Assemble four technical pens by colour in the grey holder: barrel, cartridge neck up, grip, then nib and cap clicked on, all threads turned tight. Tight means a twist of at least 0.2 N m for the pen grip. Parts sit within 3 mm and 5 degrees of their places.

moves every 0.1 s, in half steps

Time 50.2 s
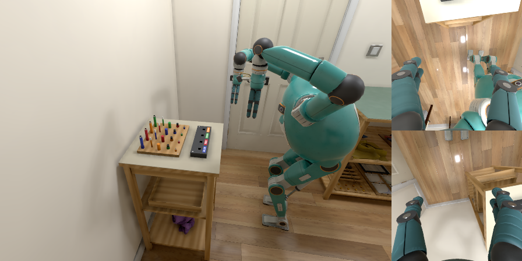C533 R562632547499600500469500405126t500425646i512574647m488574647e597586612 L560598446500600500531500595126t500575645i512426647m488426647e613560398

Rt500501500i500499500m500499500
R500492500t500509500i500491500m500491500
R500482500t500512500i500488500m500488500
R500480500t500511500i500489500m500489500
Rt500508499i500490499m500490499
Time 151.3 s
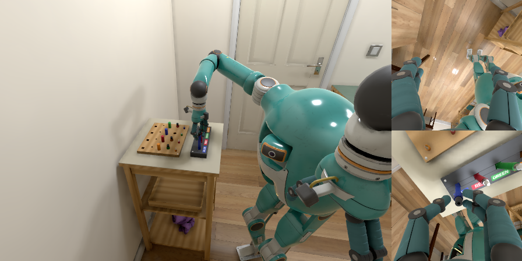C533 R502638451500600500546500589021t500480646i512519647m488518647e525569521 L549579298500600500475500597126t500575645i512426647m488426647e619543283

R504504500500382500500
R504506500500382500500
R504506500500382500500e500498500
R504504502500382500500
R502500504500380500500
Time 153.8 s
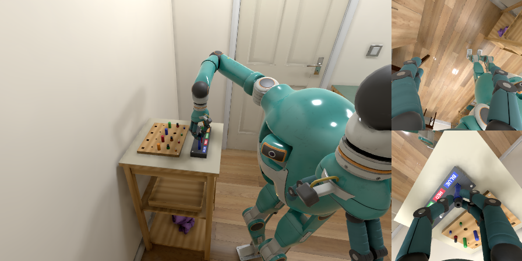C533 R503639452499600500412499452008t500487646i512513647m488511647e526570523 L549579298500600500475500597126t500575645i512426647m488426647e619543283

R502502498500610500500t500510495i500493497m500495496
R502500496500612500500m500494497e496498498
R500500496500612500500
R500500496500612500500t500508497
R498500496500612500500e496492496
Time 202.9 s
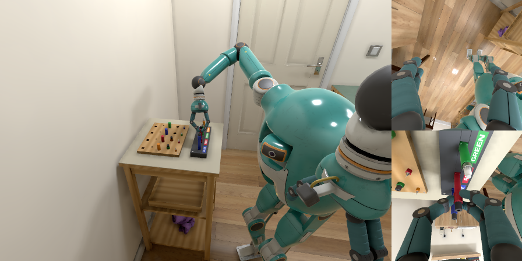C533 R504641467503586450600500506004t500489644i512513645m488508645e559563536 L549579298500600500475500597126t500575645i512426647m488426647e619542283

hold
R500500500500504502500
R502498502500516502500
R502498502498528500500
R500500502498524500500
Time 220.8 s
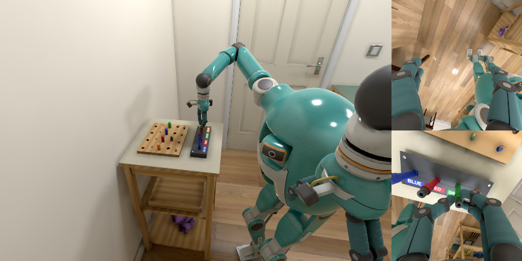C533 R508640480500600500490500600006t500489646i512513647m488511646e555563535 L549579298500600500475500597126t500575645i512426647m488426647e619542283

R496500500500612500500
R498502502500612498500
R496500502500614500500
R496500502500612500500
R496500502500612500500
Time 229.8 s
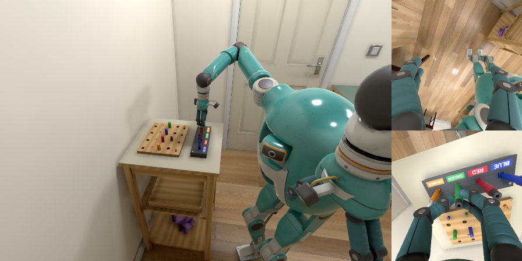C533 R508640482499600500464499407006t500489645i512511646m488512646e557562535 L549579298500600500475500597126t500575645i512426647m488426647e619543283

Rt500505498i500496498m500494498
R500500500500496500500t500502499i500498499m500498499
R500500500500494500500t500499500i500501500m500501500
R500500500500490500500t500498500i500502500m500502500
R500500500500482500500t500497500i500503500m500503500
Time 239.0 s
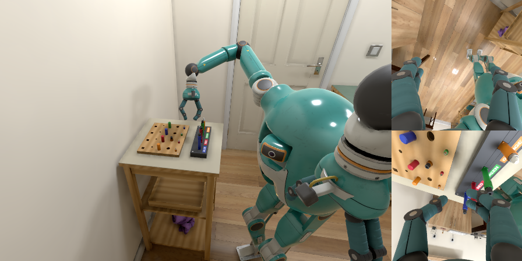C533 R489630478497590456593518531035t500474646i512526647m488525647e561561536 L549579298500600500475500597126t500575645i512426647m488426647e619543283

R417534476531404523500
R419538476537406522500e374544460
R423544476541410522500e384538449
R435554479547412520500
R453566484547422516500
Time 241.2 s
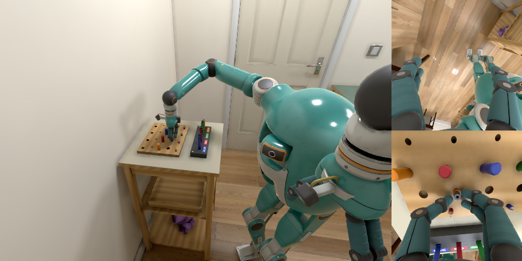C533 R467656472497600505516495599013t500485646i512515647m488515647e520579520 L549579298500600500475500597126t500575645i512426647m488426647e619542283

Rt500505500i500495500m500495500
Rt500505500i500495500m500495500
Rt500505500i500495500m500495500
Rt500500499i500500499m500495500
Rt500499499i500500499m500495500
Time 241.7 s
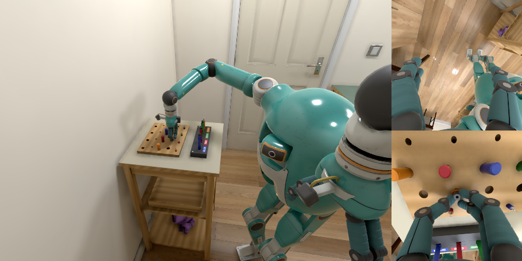C533 R467656472497600505516495599005t500489646i512513647m488508647e520579520 L549579298500600500475500597126t500575645i512426647m488426647e619542283

Rt500503499i500497499m500499500
R500492500t500505499i500496499m500500499
R500482500
R500470500500498500500t500503499
R504460502500490500500
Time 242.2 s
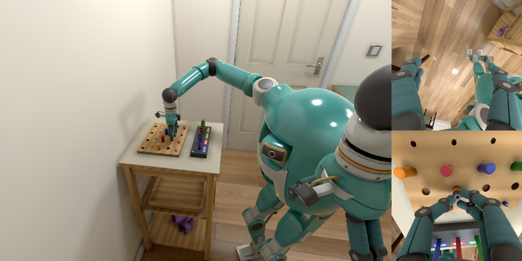C533 R467651473497600505514495599003t500490646i512513647m488507646e521578520 L549579298500600500475500597126t500575645i512426647m488426647e619542283

R520444511500458500500
R539432524500424500500
R560436537500404500500
R578448546500396500500
R584458550500392500500
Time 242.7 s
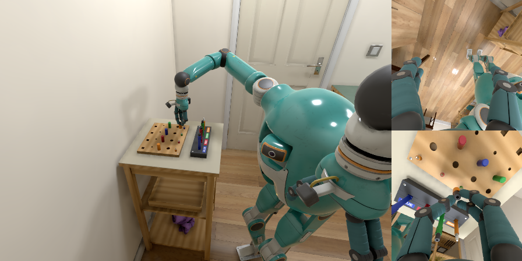C533 R482636481493600502442494581003t500490646i512513647m488507646e537569529 L549579298500600500475500597126t500575645i512426647m488426647e619542283

R584460550500392498500
R584462550502394498500
R582464550502396498500e609474521
R582470550500398498500e611484515
R576478546500404498500e606490509
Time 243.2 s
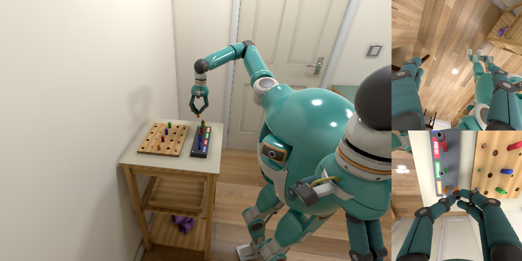C533 R504627494493600497400493499003t500490646i512513647m488507646e567560536 L549579298500600500475500597126t500575645i512426647m488426647e619542283

R556498535500436498500e572494501
R529516517
R510520506500494498500
hold
R500502502
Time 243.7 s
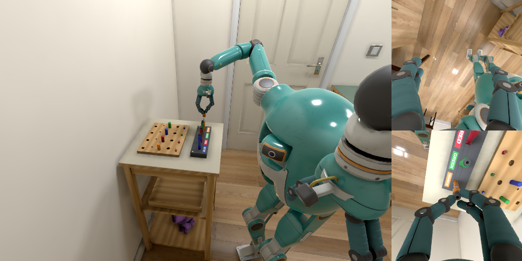C533 R510630497495600496402494479003t500490646i512513647m488507646e577559536 L549579298500600500475500597126t500575645i512426647m488426647e619543283

hold
R500500500
hold
hold
R498508500
R498516500
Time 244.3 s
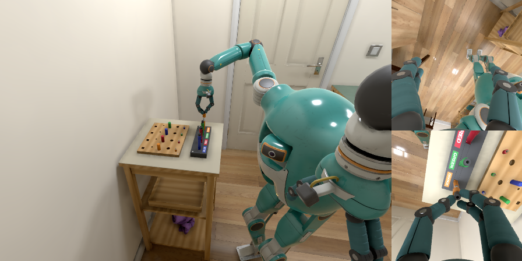C533 R510631498495600496402494479003t500490646i512513647m488507646e577559536 L549579298500600500475500597126t500575645i512426647m488426647e619543283

R498522500
R500522500
R502522500
R500518500500502502500
R500510500500518500500
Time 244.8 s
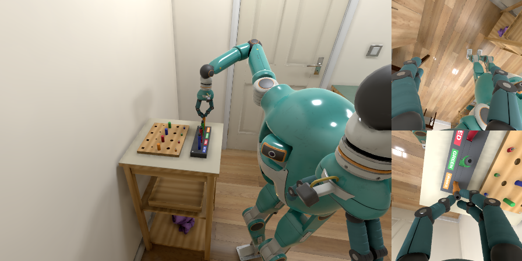C533 R510636498494600496402494481003t500490645i512513647m488507646e576559536 L549579298500600500475500597126t500575645i512426647m488426647e619543283

R502504500500542498500
R504502498500572498500
R506502496500598500500e500498500
R506502496500612500500
R504502496500614500500
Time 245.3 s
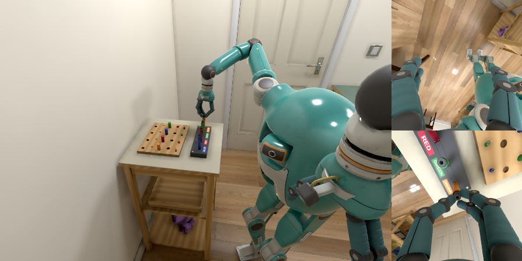C533 R511636497494600500418495557003t500490645i512513647m488507646e575558536 L549579298500600500475500597126t500575645i512426647m488426647e619542283

R504502494500612500500
R502500492500614500500e486502499
R500502492500614500500e482504501
R498502492500614500500e478502499
R498500494500614500500e478500499
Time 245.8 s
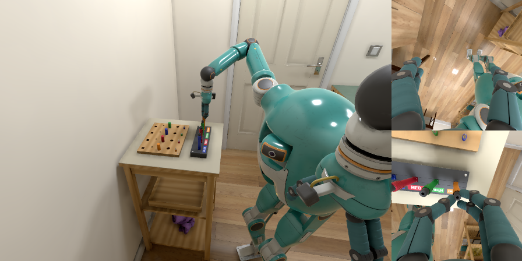C533 R511636495497600505508495600003t500490645i512513647m488507646e571557536 L549579298500600500475500597126t500575645i512426647m488426647e619542283

R496502494500614500500
R496502496500614500500
R494502496500614500500
R492502496500614500500
R492502498500614500500e486506499
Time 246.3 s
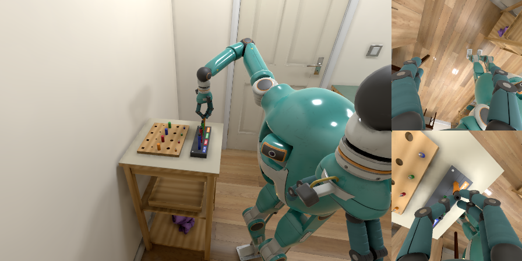C533 R510636494503600505590496543003t500490645i512513647m488507646e566557535 L549579298500600500475500597126t500575645i512426647m488426647e619542283

R492502502500614500500e492506502
R492502502498614500500e496504500
R494500504498614500500
R494502506500614500500
R496502506500614500500
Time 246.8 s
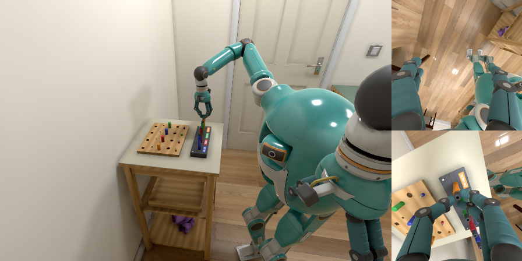C533 R508636495505600499582495443002t500490645i512513647m488507646e565558535 L549579298500600500475500597126t500575645i512426647m488426647e619543283

R496502506500614500500
R498500508500614500500e512496501
R500502508500614500500
R500502508500614500500
R502502508500614500500
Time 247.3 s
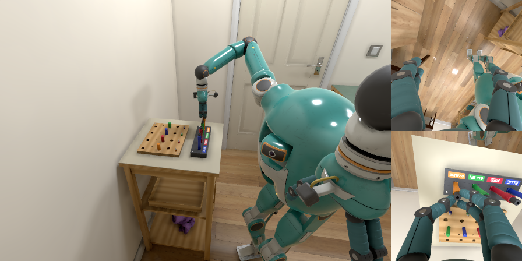C533 R508636496502600494491495401003t500490645i512513647m488507646e568555535 L549579298500600500475500597126t500575645i512426647m488426647e619542283

R504500506500614500500
R504502506500606500500e520490497
R504502504500566500500
R502502500500526500500
R500500500
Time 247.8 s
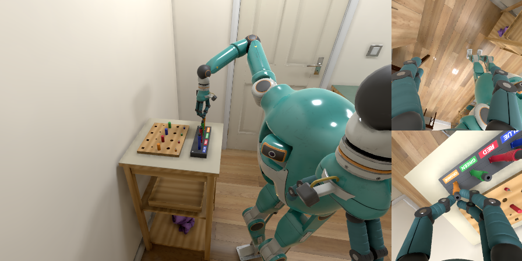C533 R509636497499600494435495424003t500490645i512513647m488507646e572553534 L549579298500600500475500597126t500575645i512426647m488426647e619542283

hold
Rt500501500
R500502500500502500500i500499500
R500502500500504500500t500499500i500501500m500501500
R500500500500494500500t500498500i500502500m500503500
R498500498500476500500t500496500i500504500m500504500
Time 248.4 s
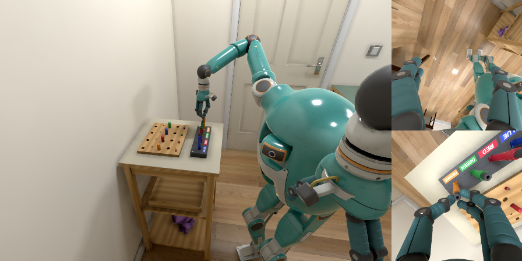C533 R509636497499600494436495424005t500489645i512514647m488508646e572553534 L549579298500600500475500597126t500575645i512426647m488426647e619542283

R498500496502438500500t500495500i500504500m500505500
R500500496504402502500t500492500i500506500m500508501
R500500496506384502500i500503500m500507501e490512506
R502500498506384502500t500496500
R502502498504382504500i500499499m500503500
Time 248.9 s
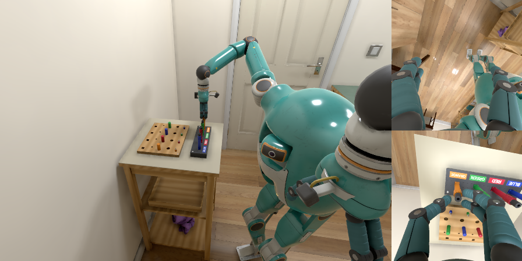C533 R509636496501600498514498401020t500481646i512519647m488517647e569555534 L549579298500600500475500597126t500575645i512426647m488426647e619543283

R502504500502382504500
R500504498500382502500e498510504
R498504496500382500500
R498506496500382500500
R500506498500382500500
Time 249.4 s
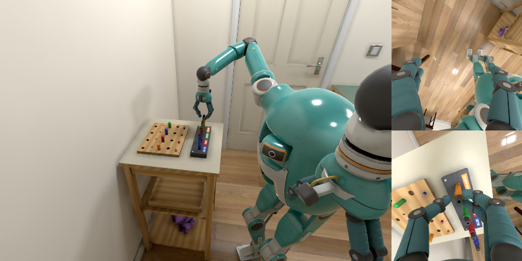C533 R509637496500600499594500467020t500481646i512518646m488518646e569556535 L549579298500600500475500597126t500575645i512426647m488426647e619542283

R502506496500384500500
R502506496500382500500e496510504
R502504496500382500500
R502504498500382500500
R502504498500384500500
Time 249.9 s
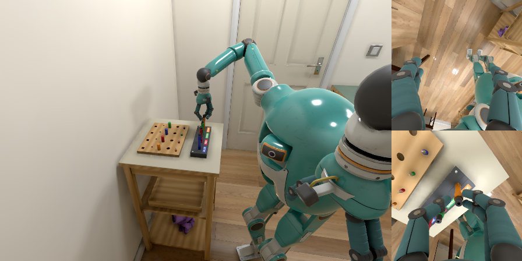C533 R509639495500600500573500568020t500481646i512518646m488518646e568558535 L549579298500600500475500597126t500575645i512426647m488426647e619543283

R504504498500382500500
R504504500500382502500e504506502
R504502500500382500500
R504500502500382500500
R504502502500384500500
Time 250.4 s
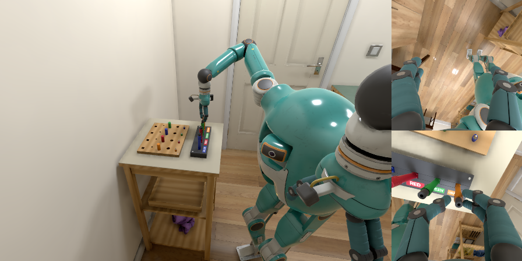C533 R510639495500600500474500597020t500481646i512518646m488518646e568558536 L549579298500600500475500597126t500575645i512426647m488426647e619542283

R502500502500382500500e506504502
R502500504500382500500
R502500504500382500500
R502500504500382500500
R500500504500382500500e504506504
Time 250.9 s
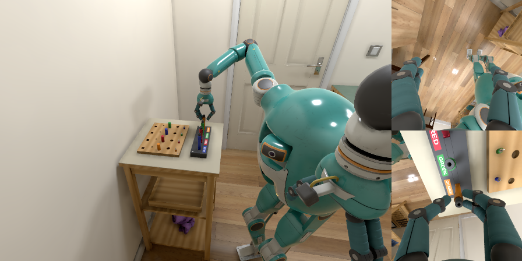C533 R511640496499600500402499521020t500481646i512518646m488518646e570558536 L549579298500600500475500597126t500575645i512426647m488426647e619542283

R498500504500390500500
R498500502500430500500
hold
hold
hold
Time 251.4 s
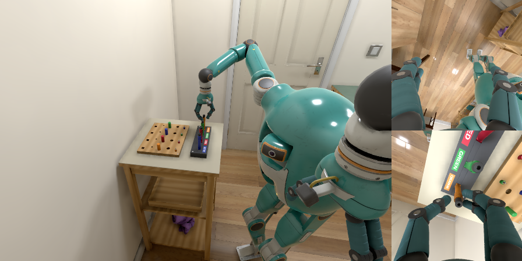C533 R511640496499600500405499469020t500481646i512518646m488518646e570559537 L549579298500600500475500597126t500575645i512426647m488426647e619542283

R500500500500502500500t500505500i500496500m500495500
R500500500500506500500
R500500500500512500500t500505500
R500500500500518500500t500505500i500496500m500495500
R500500500500530500500t500505500i500496500m500495500
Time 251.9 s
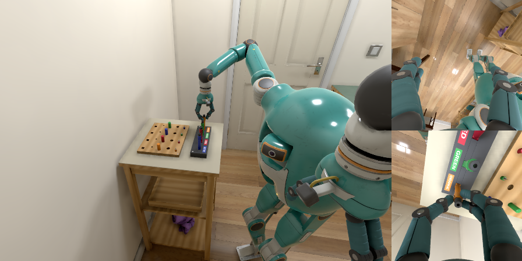C533 R511639496499600500402499480009t500487646i512514646m488512647e570559536 L549579298500600500475500597126t500575645i512426647m488426647e619542283

R502502498500548500500t500503500i500499500m500495500
R502502496500574500500t500500499i500501500m500495500
R500500496500598500500t500504498i500498499m500498499e496504500
R498502496500608500500t500507497i500494498m500496498
R498502496500612500500t500508497
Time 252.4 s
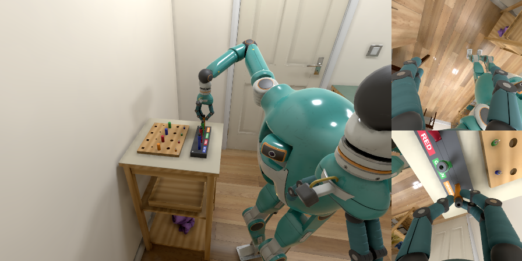C533 R511640495499600501417499556007t500488645i512513646m488510647e569559536 L549579298500600500475500597126t500575645i512426647m488426647e619542283

R498500496500612500500
R498500498498612500500t500508497i500494498m500496498
R496500498498612500500i500493498m500495498e496502500
R496500500500612500500t500507497i500494498m500496498
R496500500500612500500t500508497i500493498m500495498
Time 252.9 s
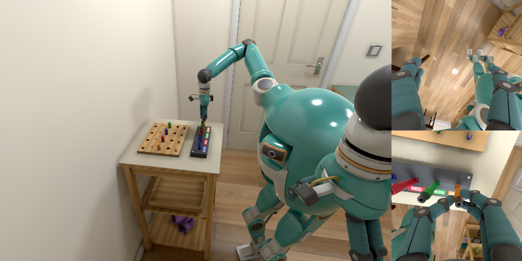C533 R510640495500600500505500600006t500489645i512514646m488510646e568558536 L549579298500600500475500597126t500575645i512426647m488426647e619542283

R496500500500612500500
R496500500500612500500t500507497
R498502500500610500500t500508497i500492497e496502500
R498500502500612500500t500507497i500493497m500496498
R498500504500612500500t500505498i500494498m500497499
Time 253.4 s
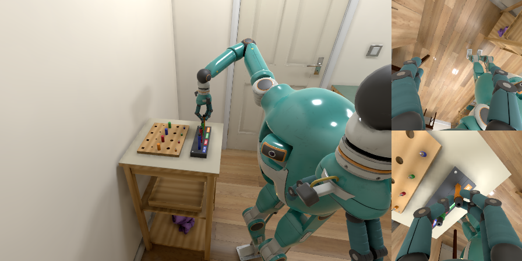C533 R509640495500600499589501546006t500489645i512513646m488510646e567558536 L549579298500600500475500597126t500575645i512426647m488426647e619542283

R498502504500612500500t500506498
R498500502500612500500e500500500
R498500504500612500500
R500502504500610500500t500507497m500496498
R502500504500612500500t500508497i500493498m500495498
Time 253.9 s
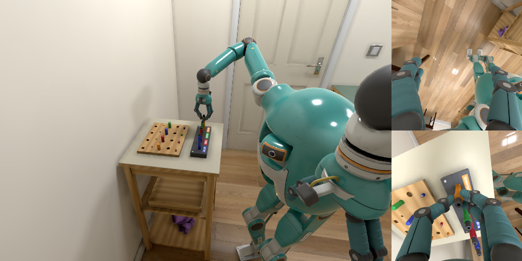C533 R509640496499600499586500448006t500489645i512513646m488510646e568557535 L549579298500600500475500597126t500575645i512426647m488426647e619542283

R502500504500612500500
R502502504500612500500i500492497e506500500
R502500502500610500500
R504500502500612500500t500505498i500494498m500497499
R504500502500612500500t500506498m500496499
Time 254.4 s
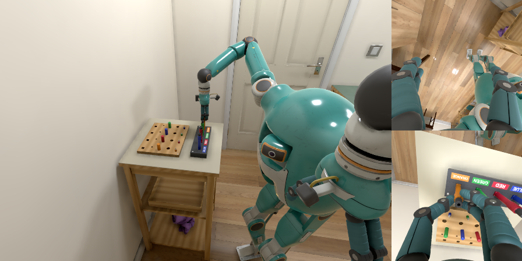C533 R510640497499600500499500400006t500489646i512514647m488510646e569555534 L549579298500600500475500597126t500575645i512426647m488426647e619543283

R504500500500610500500t500507497i500493497m500496498
R504502500500602500500t500508496i500492497m500495498e504498500
R502502500500566500500
R500500500500526500500
Rt500508497
